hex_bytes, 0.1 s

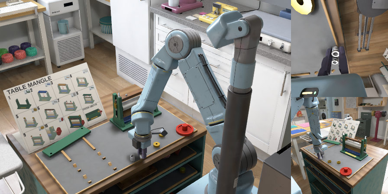R -24 970 1131, 0 100 -1, 61 0 -79, 18. Base. Camera 1005, -1 52 85, 100 2 0

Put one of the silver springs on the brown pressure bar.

87D794780800800800CA0800800800
